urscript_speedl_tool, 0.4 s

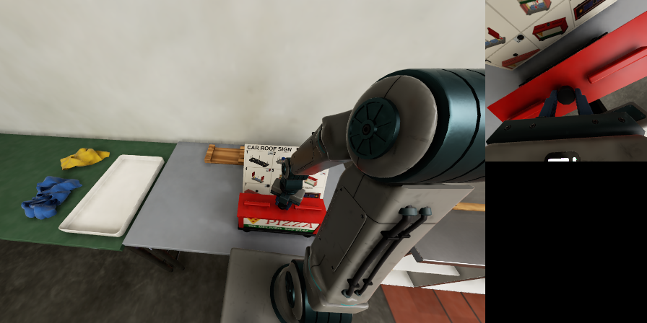R 164 602 326, 0 100 0, 86 0 -50, 33. Base. Camera 783, 0 73 69, 100 0 0

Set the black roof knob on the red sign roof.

speedl(in_tool([0.000, 0.000, 0.000, 0.00, 0.00, 1.79]), a=5)
rq_move(254)
set_base([0.000, 0.000, 0.000])
